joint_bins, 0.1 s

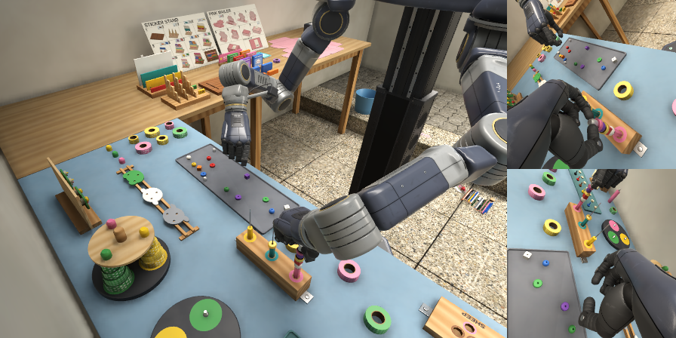R joints 50 31 -53 102 50 -87 -33, 472 -162 943, 2 2 -100, 62 78 3, 10, tips 17 29 106, 18 66 108, 7 43 74, -10 40 66, -22 39 59. L joints 19 76 -77 30 109 -92 -103, 582 143 942, -1 -3 -100, 39 92 -3, 2, tips 18 -34 106, 19 -57 108, 7 -45 63, -10 -43 56, -22 -42 51. Torso joints 631. Base. Camera 907 356 1444, -53 -58 -62, -74 67 0

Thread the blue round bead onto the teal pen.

128 128 128 128 128 128 128 28 128 128 128 128 128 128 128 128 128 128 128 128 128 128 128 128 128 128 128 128 128 128 0 128 129 129 128 126 129 128 128 128 128 128 128 128 128 128 128 128 128 128
